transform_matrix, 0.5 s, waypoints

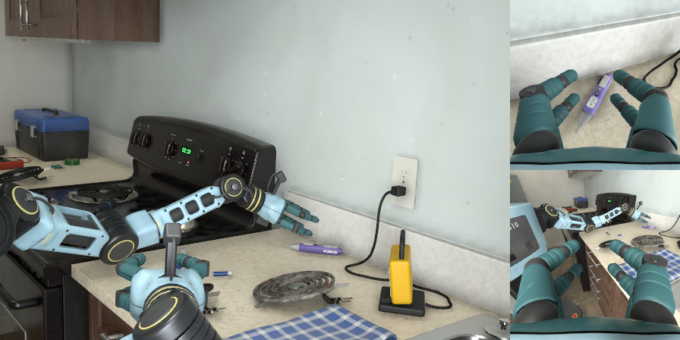R 455 -57 218, -37 93 -7, 93 37 -4, 37, tips 19 -27 131, 19 26 131, -19 26 131, -19 -26 131. L 586 748 80, 84 37 -41, 40 -92 0, 44, tips 19 30 131, 19 -30 131, -19 -30 131, -19 30 131. Camera 688 -821 514, -15 97 -19, 99 16 4
right matrix: 0.008 0.930 -0.368 0.455 0.079 0.366 0.927 -0.057 0.997 -0.036 -0.071 0.218; gripper: 0.037; thumb: 0.019 -0.027 0.131; index: 0.019 0.026 0.131; middle: -0.019 0.026 0.131; ring: -0.019 -0.026 0.131
left matrix: 0.374 0.402 0.836 0.586 0.162 -0.916 0.368 0.748 0.913 -0.003 -0.407 0.080; gripper: 0.044; thumb: 0.019 0.030 0.131; index: 0.019 -0.030 0.131; middle: -0.019 -0.030 0.131; ring: -0.019 0.030 0.131

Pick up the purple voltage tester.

right matrix: 0.007 0.930 -0.368 0.456 0.078 0.366 0.927 -0.057 0.997 -0.035 -0.070 0.218; index: 0.019 0.026 0.132; middle: -0.019 0.026 0.132; ring: -0.019 -0.026 0.132
left matrix: 0.380 0.393 0.837 0.597 0.158 -0.919 0.360 0.754 0.911 -0.005 -0.412 0.031; thumb: 0.019 0.030 0.130
